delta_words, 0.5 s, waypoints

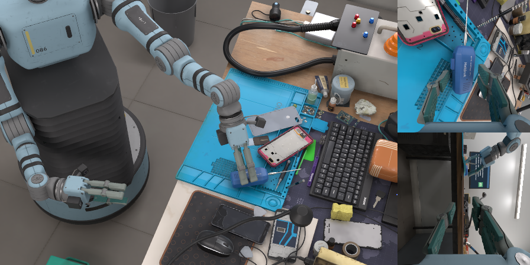R -233 1431 848, 98 -6 -17, -6 -100 2, 36. L 108 1388 896, 24 83 -51, 17 -55 -82, 60. Camera 1429, -1 80 60, 100 1 0

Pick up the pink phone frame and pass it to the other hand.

R right 0 L right 23 up 43 away 28 tipaway 5 cw 4 tipright 12
